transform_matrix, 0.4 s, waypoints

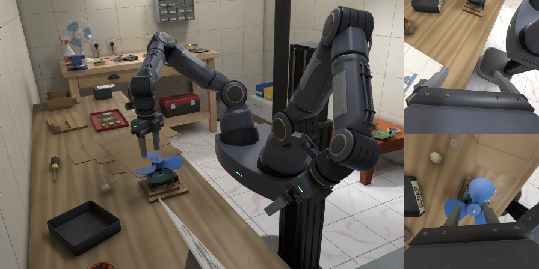R 451 -71 151, 0 0 -100, -87 -50 0, 52. L 261 426 177, 22 -61 -76, -94 -34 0, 110. Base. Camera 706 988 640, -36 -85 -38, -91 41 -5
right matrix: 0.501 -0.865 0.002 0.451 -0.865 -0.501 -0.003 -0.071 0.004 0.000 -1.000 0.151; gripper: 0.052
left matrix: 0.262 -0.939 0.221 0.261 -0.717 -0.343 -0.607 0.426 0.646 0.001 -0.764 0.177; gripper: 0.110
base: 0.000 0.000 0.000

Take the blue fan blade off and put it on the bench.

right matrix: 0.494 -0.870 0.004 0.439 -0.870 -0.494 -0.003 -0.058 0.005 -0.002 -1.000 0.152
left matrix: 0.262 -0.939 0.221 0.261 -0.717 -0.343 -0.606 0.426 0.646 0.000 -0.764 0.178
